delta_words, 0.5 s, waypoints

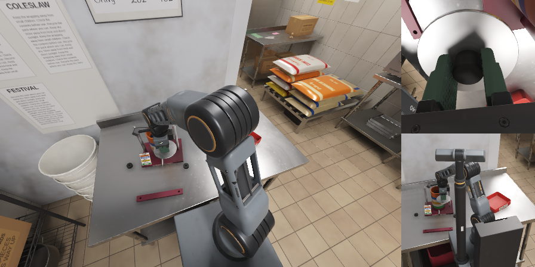R -162 537 400, -1 100 0, -16 0 99, 29. Base. Head -18 48. Camera 747, 0 75 67, 100 0 0

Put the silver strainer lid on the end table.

R right 11 down 118 near 32 ccw 1 close 29 B500500500
